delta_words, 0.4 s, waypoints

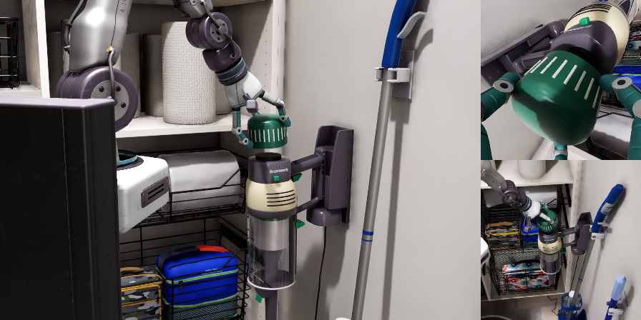R 48 161 1105, 46 81 36, -85 30 43, 79, tips 0 -50 124, 40 23 123, -38 22 123. Camera 658, 0 20 98, 100 -1 0

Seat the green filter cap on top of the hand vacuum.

R right 0 close 15t500505500i493494500m508491499
